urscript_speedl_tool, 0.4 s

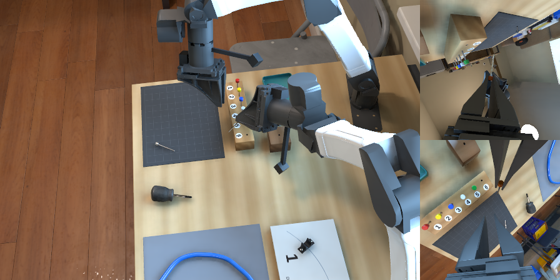R -24 933 784, -2 90 -43, -26 -42 -87, 18. L 22 939 730, -74 33 59, -66 -51 -55, 9. Camera 1045, -4 81 58, 100 5 0

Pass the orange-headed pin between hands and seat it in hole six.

speedl(in_tool([-0.021, -0.117, -0.091, 0.25, -0.58, -0.18]), a=5) # right
rq_move(195) # right
speedl(in_tool([-0.013, -0.007, -0.025, 0.43, 0.28, -0.43]), a=5) # left
rq_move(237) # left
